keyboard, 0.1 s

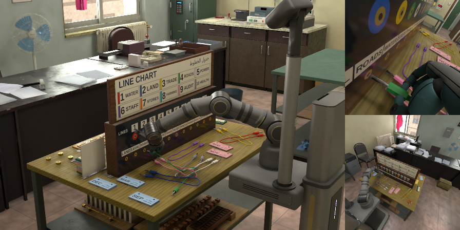R -90 876 2001, -30 93 23, 63 0 78, 2, tips 15 29 90, 15 49 91, 5 38 53. Base. Camera 942, 0 32 95, 100 1 0

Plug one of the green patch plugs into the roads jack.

> a3 w3 x2
